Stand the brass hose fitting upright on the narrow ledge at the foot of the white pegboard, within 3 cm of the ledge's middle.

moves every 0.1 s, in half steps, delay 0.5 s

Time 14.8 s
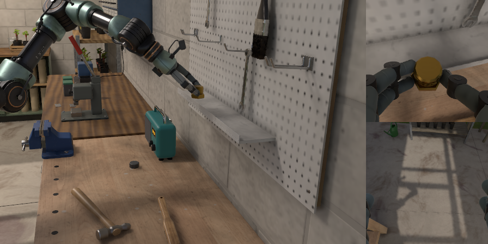C517 R340538334521561423406490466126t500425646i512574647m488574647e262547374 L514565533574567500499500400026t500522645i512480646m488477646e407513579

L509526506
L501518503
L497512501
hold
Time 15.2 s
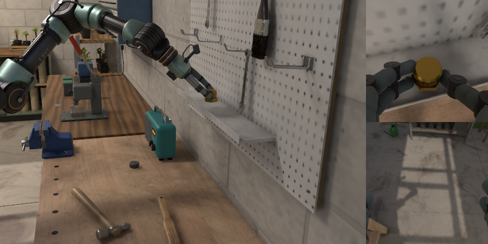C517 R341538334521561423406490466126t500425646i512574647m488574647e262547374 L524570536574567500499500400026t500522645i512480646m488477646e413515576

hold
hold
Lt500487495i500509497m500510497
Lt500496499i500503499m500503499
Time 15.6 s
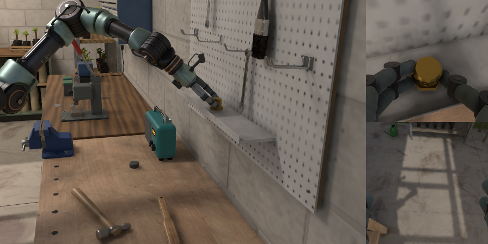C517 R340538334521561423406490466126t500425646i512574647m488574647e262547374 L526575537574567500499500400026t500522645i512480646m488477646e416517576

Lt500501500i500499500m500499500
Lt500502500i500498500m500498500
L499502502t500503500i500497500m500497500
Lt500504500i500496500m500496500
Lt500512500i500489500m500488500
Lt500511500m500486501
Lt500507500m500485501
Lt500502500m500488501
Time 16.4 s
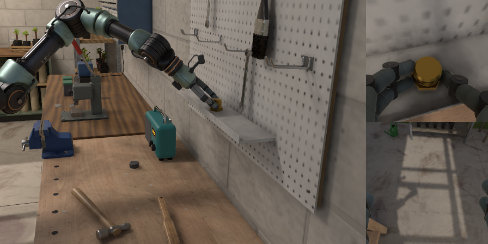C517 R340538334521561423406490466126t500425646i512574647m488574647e262547374 L526575537575567500499500400031t500524645i512478647m488475646e416517576

L497498503m500490501
L486488503
L471476502m500496500
L449464497m500505500
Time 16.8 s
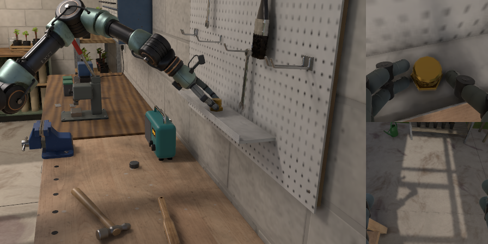C517 R340538334521561423406490466126t500425646i512574647m488574647e262547374 L526575537575567500499501400050t500534645i512468647m488467646e416517576

L431456494m500508500
L418458489m500508500
L414466483
L424478480
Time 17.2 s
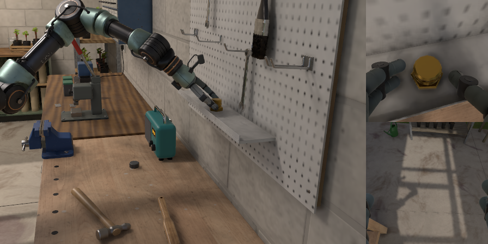C517 R341538334521561423406490466126t500425646i512574647m488574647e262547374 L525574537574567500499501400057t500535645i512466647m488457647e413517578

L440486483
L465492490m500501500
hold
hold
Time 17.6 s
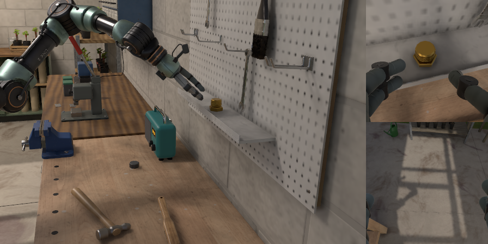C517 R340538334521561423406490466126t500425646i512574647m488574647e262547374 L510565535575566500499500400053t500535645i512466647m488464647e403516585

hold
hold
hold
hold
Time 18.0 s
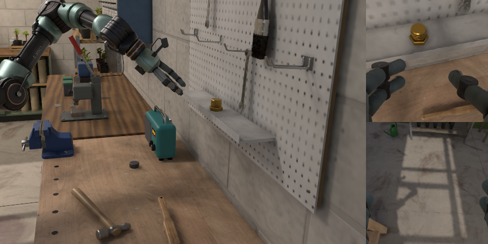C517 R340538334521561423406490466126t500425646i512574647m488574647e262546374 L499563532575566500500500400052t500535645i512466647m488465647e399515587

hold
hold
hold
hold
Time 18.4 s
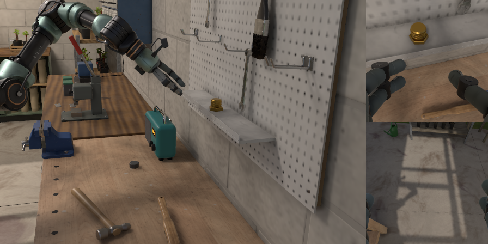C517 R341538334521561423406490466126t500425646i512574647m488574647e262546374 L499563532574567500499500400052t500535645i512466647m488466647e399515587

hold
hold
hold
hold
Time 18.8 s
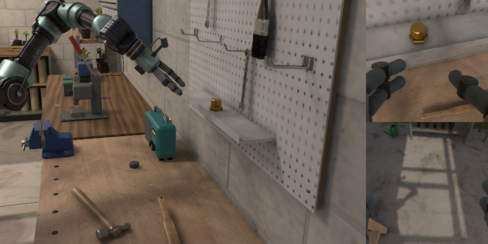C517 R340538334521561423406490466126t500425646i512574647m488574647e262546374 L499563532574567500499500400052t500535645i512466647m488466647e399515587

hold
hold
hold
hold
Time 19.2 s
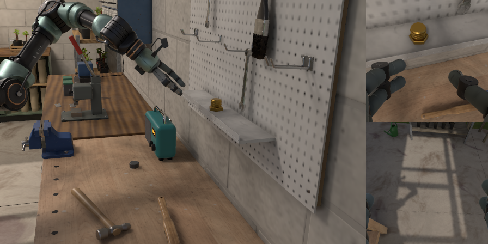C517 R340538334521561423406490466126t500425646i512574647m488574647e262546374 L499563532574567500499500400052t500535645i512466647m488466647e399515587

done
